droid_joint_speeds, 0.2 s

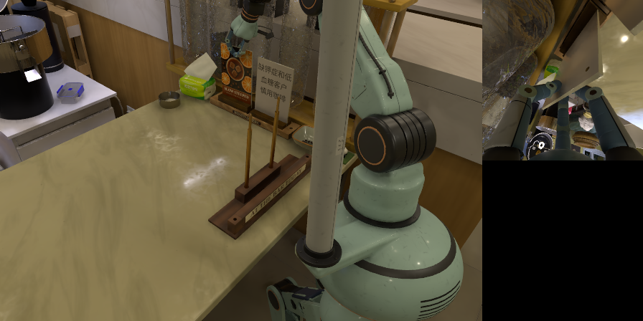R joints 2 40 59 10 50 -124, 707 11 238, 37 12 -92, -44 90 -6, 0, tips 0 -10 146, 4 5 145, -6 5 144. Torso joints 237. Base. Camera -435 560 749, 69 -36 -63, -43 -90 3

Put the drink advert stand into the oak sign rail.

[0.02, -0.14, 0.37, 0.10, -0.34, -0.13, 0.84, 0.000, 0.000, 0.000, 0.000, 0.000, 0.000, 0.000, 0.000, 0.000, 0.000, 0.000, 0.000, 0.00]
